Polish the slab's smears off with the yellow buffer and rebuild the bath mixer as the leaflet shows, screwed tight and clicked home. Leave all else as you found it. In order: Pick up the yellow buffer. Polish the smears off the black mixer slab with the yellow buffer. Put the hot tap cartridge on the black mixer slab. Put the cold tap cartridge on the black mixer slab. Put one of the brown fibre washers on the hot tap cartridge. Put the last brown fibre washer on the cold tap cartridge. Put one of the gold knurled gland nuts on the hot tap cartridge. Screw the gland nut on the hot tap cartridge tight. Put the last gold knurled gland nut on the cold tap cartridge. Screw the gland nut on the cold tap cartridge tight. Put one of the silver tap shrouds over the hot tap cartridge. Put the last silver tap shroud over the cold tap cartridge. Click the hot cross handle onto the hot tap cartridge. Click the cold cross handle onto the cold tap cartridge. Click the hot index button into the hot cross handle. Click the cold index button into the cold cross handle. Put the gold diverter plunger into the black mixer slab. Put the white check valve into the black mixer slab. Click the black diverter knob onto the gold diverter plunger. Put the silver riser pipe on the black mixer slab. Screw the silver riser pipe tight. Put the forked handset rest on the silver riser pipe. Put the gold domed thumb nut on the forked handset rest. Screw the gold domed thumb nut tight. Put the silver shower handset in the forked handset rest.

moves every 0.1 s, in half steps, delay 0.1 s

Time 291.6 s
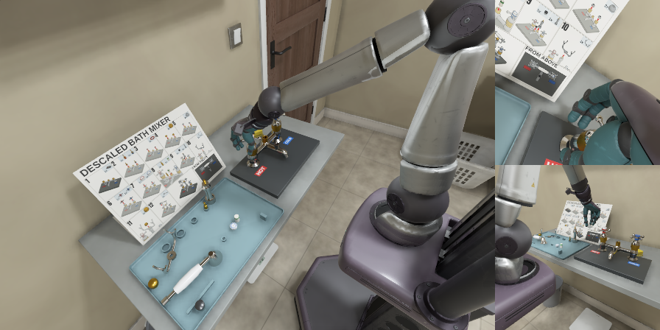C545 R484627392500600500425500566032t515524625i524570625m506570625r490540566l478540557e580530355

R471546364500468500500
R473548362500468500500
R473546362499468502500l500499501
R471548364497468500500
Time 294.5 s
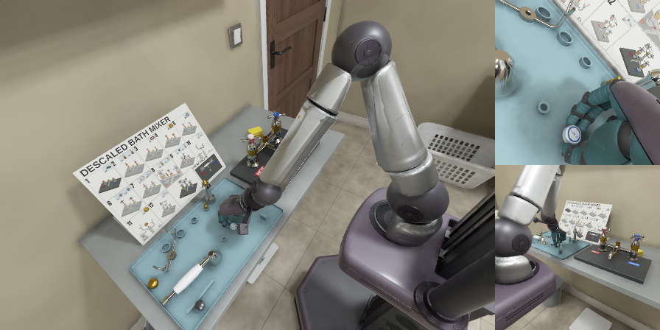C545 R473665346500600500406500534019t515530624i524564625m506563625r490540566l479539560e547542361

Rt500501500i499499500m500499500
Rt501507498i499497499m500498499r500500499l500500499
Rt502514496i499495498m500496497r500500497l500500498
Rt502516495i499493498m500494497l501500497
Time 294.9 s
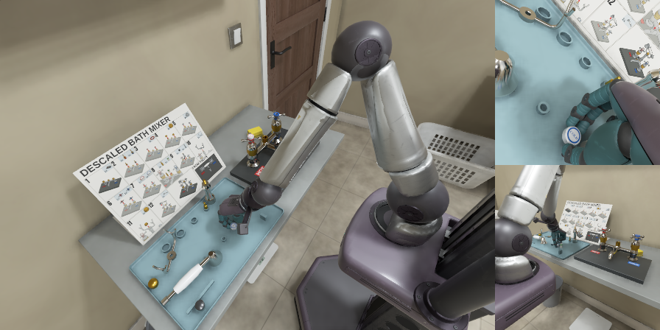C545 R473665346500600500406500534017t515530624i524562626m506562625r490540566l479539559e547542361

R503496500t501514496r500500497
R503486500i499492498r500500497l501501497
R504470501r500500497
R505446506r500500497l500500498
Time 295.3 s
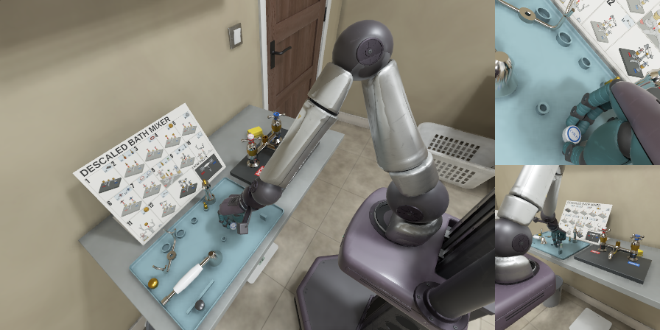C545 R473664346500600500406500534016t515531624i524562626m506561625r491540562l480539555e547542361

R509426517r500500497l500500498
R521416552
R535416585e601462484
R545422611r499501498l500501498e606472501
